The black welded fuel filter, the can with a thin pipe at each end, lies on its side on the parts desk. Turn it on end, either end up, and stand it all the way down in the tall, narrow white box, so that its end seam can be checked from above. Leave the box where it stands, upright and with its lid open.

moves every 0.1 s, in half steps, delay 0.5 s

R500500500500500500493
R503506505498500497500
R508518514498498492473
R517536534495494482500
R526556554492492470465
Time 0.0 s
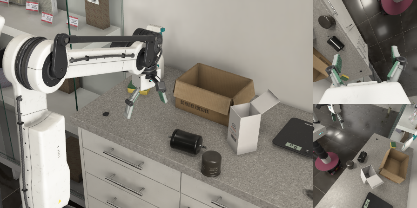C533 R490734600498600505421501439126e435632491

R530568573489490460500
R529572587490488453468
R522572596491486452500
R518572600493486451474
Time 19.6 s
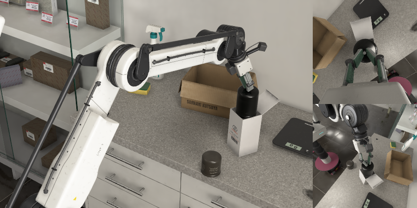C533 R581741650536590523541507409010e478660539

R503510505
R503506505
R501502502
hold
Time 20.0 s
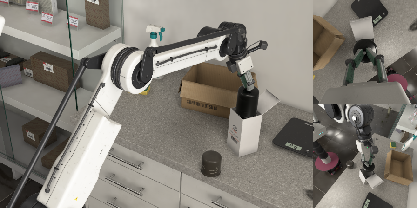C533 R582742652534592518541503409010e481664542

hold
R500504500
R500512500498500501500
R500528500
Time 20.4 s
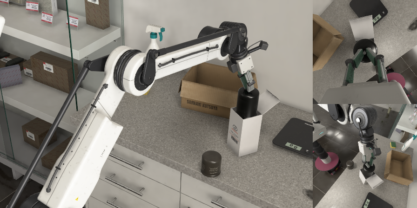C533 R582743653533593515541500409010e482667545

R500540500
R500554500
R500560500
R500566500
R500566500
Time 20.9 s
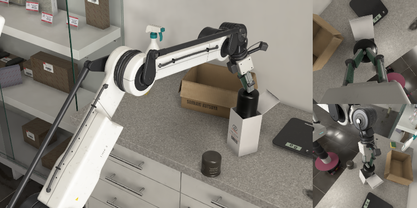C533 R582745653533593515541500409010e482667545

R499568498
R500568500
R500564500
R500558500
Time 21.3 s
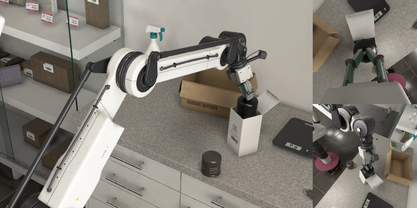C533 R582754653533593515541500409010e483669547

R499548498
R500538500
R500526500
R500516500
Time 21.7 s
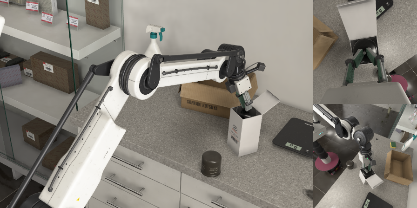C533 R583766653533593515541500409010e485672549

hold
hold
R500502500
hold
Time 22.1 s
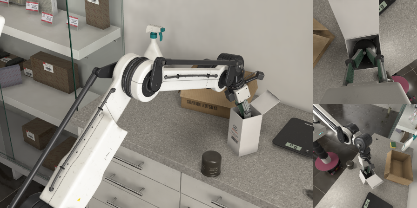C533 R583774653533593515541500409010e487675550

hold
R500498500
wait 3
R500500500500500500510
R500500500500500500508
hold
hold
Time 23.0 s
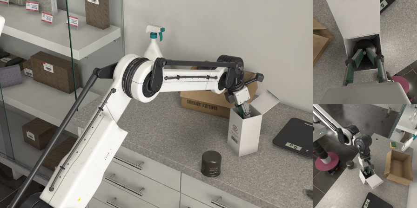C533 R582775653533593514541500409010e487676551

R500498500
R500494500
R500482500
R497462499
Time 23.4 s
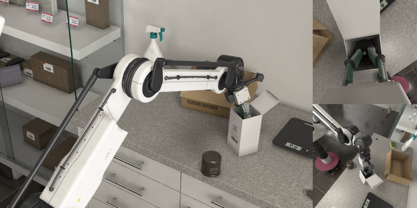C533 R582775653533593514541500409018e487676551

R494438497
R487418493501500497500
R475406489504500491521
R460400481510500481500
R442404475515500469540
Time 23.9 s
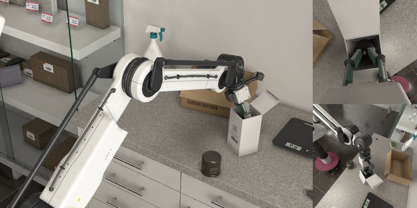C533 R582774653533593514541500409018e487676551

R429416469519500460540
R422430464519500457540
R414442461519500460540
R417452462515500466540
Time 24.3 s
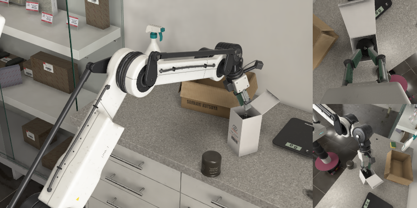C533 R580760652535592515541500409026e483669547

R429466469510500476539
R451480479
R475492489
hold
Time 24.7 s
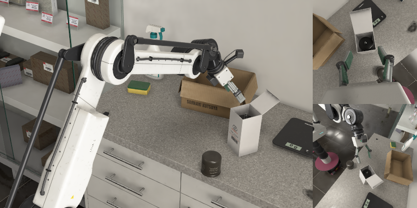C533 R568746646554580524541500409080e469653536

hold
hold
hold
hold
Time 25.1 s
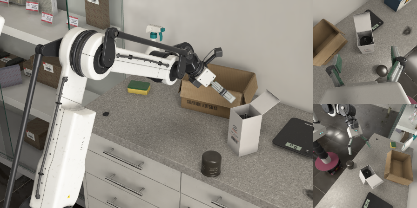C533 R557740641564571529541500409126e458645526

hold
hold
hold
hold
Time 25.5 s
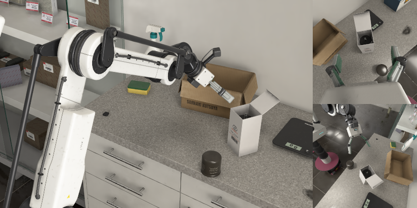C533 R556740641565571529541500409126e457644525

hold
hold
hold
hold
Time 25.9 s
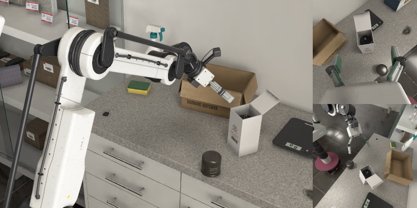C533 R556740641564571529541500409126e457644526

done
